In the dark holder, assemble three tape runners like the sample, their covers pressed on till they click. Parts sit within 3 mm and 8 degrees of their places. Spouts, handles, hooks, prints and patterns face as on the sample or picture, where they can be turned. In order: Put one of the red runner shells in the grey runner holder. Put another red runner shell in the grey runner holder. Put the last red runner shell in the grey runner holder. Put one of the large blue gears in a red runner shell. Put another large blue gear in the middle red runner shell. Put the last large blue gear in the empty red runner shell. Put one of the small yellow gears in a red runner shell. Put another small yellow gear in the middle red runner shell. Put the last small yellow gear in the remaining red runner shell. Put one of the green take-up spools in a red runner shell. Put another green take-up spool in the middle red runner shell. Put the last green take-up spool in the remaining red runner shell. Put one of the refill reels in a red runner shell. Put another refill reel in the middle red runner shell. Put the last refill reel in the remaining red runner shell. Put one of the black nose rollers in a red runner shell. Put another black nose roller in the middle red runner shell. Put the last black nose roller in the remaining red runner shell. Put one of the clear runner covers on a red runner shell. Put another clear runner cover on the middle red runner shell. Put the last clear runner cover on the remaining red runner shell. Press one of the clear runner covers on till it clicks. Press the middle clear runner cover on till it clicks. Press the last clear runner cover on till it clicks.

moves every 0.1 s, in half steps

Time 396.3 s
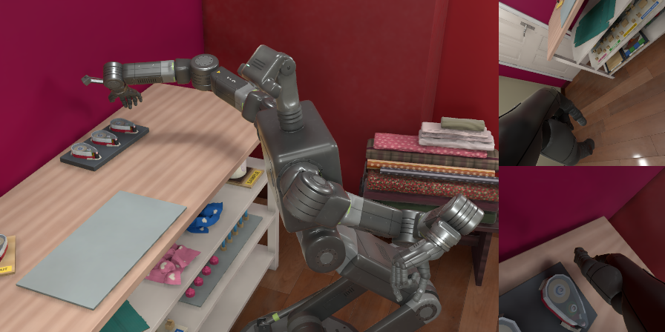C531 R383763785500600500505500600000t555587587i517603625m503596625r485607619l462605598e461712759 L589757537496591459600500491012t515473624i516435626m507456574r490460566l479461559e605761606

Rt468459495i500449501m503447454r505433448l515433467
Rt477473491m502484470l504464460
Rt488486494i500494499l505492477
Rt496496498i500497499m500499494l504500494
R499500499t497496499i500496499m500500495l502500495
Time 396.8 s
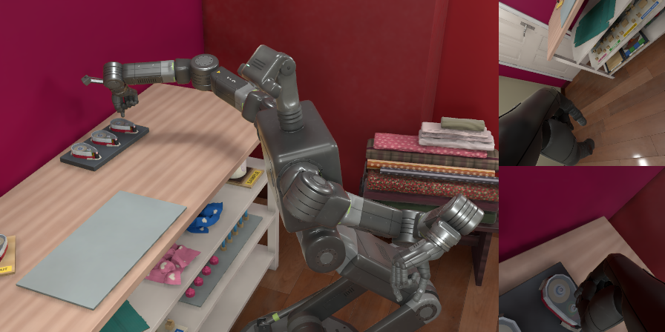C531 R383763785500600500505500600000t523548581i517552626m506543578r490540567l477538564e461712759 L589757537496591459600500491012t515473624i516435626m507456574r490460566l479461559e605761606

R499510499i501496499
R500520497
R500524497
R499522499
R500520500
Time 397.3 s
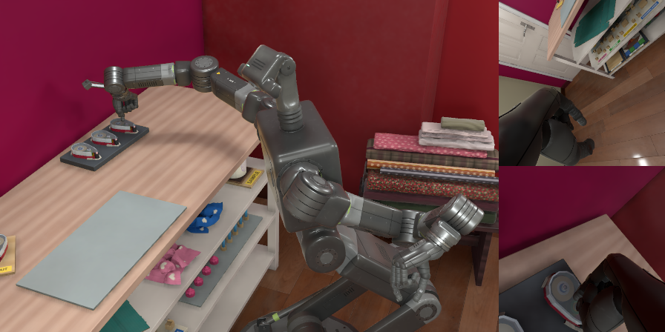C531 R383767785500600500504500600000t521545580i518548625m506544574r490540567l478538559e461714759 L589757537496591459600500491012t515473624i516435626m507456574r490460566l479461559e605761606

R500520500
R500526497
R500532497i499502500
R498538496
R498542496
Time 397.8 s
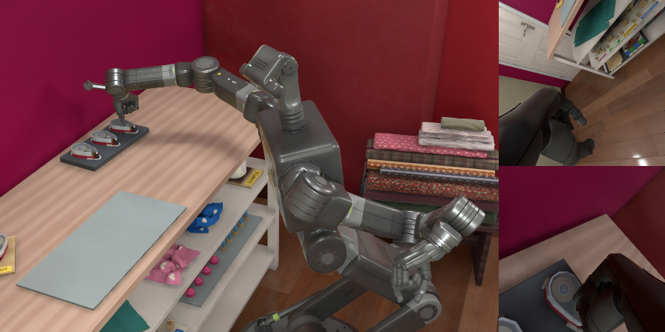C531 R383768785498600501505499600000t521544580i518545623m506544574r490540567l478538559e461715759 L589757537496591459600500491012t515473624i516435626m507456574r490460566l479461559e605761607

R498542496i499503501
hold
hold
R500526497i499504502
R500510497i499505502
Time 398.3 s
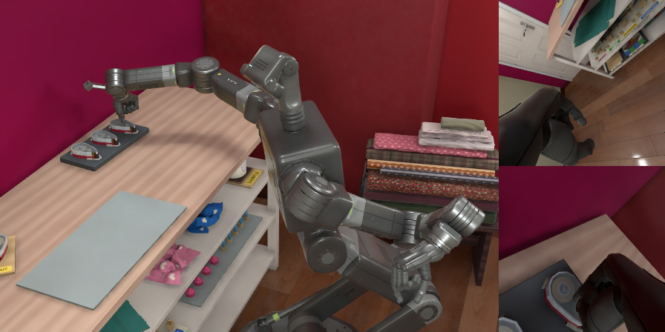C531 R383768785498600501505499600000t521544580i517546624m506544574r490540567l478538559e460715759 L589757537496591459600500491012t515473624i516435626m507456574r490460566l479461559e605762606

R500502497i499505502
R500492497i499506502
R498478496499498499500
R495466490i499504501
R487468472500494500500i500498499
